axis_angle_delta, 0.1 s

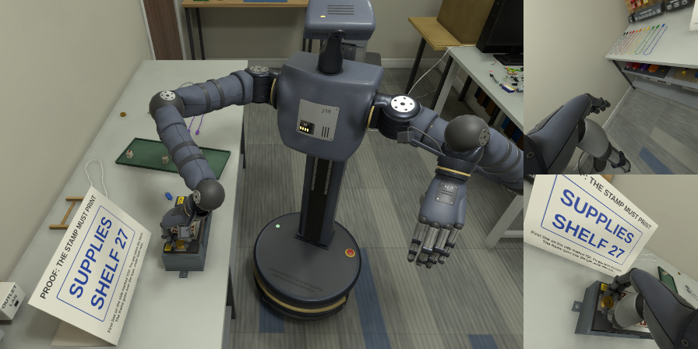R 584 -210 923, 1 2 -100, 15 -99 -2, 16, tips 14 32 124, 23 63 125, 6 63 125, -10 43 56, -22 42 51. L 460 339 1114, 0 0 -100, -100 0 0, 96, tips 15 12 123, 21 -106 124, 4 -106 125, -12 -107 122, -28 -104 102. Base. Camera 998 241 1690, -66 -32 -67, -44 90 0

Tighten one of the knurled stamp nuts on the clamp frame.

right position: 0.1 -0.2 0.1; rotation: -0.02 0.05 1.00 9.0; gripper: 1.7; thumb: 0.0 -0.1 0.0; index: 0.0 0.1 0.0; middle: 0.0 0.1 0.0; ring: 0.0 -0.1 0.0; little: 0.0 0.0 0.0
left position: 0.0 -0.1 0.0
base: 0.0 0.0 0.0
